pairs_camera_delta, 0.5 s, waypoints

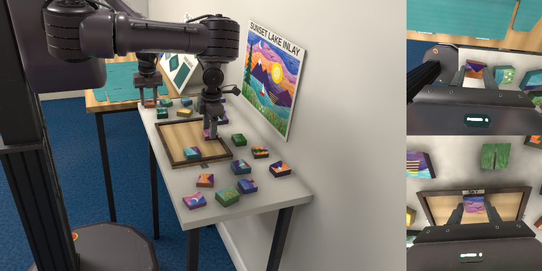R 22 -16 1175, -4 85 53, 36 50 -79, 51. L -225 -140 1383, -4 85 53, 94 -14 30, 40. Base. Camera 1445, 4 -85 -53

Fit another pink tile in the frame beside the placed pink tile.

R: position x=+4 y=-20 z=-14 rotation rx=+0.4 ry=-0.1 rz=+0.2 grip=+12 | L: position x=+3 y=-32 z=-22 rotation rx=+0.0 ry=-0.8 rz=-0.6 grip=-10 | base forward=+0 left=+0 turn_left=+0.0
